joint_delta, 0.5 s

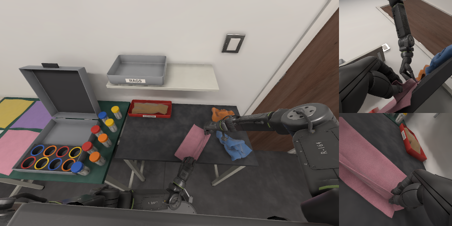R joints 79 32 -141 67 15 17 69, 534 -205 17, 0 0 -100, 51 86 0, 0, tips 12 38 105, 19 42 106, 3 41 107, -11 38 102, -23 40 92. L joints 13 8 -89 65 -105 -65 132, 355 -111 27, 77 -43 -47, -41 23 -88, 0, tips 12 -34 104, 18 -45 106, 3 -44 105, -11 -44 102, -23 -44 92. Torso joints 844. Base. Camera 129 3 708, 63 4 -78, 6 -100 0

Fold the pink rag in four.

R503512500512497499494500t501496500i499504500m500505499r500506499l499508500 L479539497570499495464519t501511500i500490499m501489500r500489500l500488500 B500500500
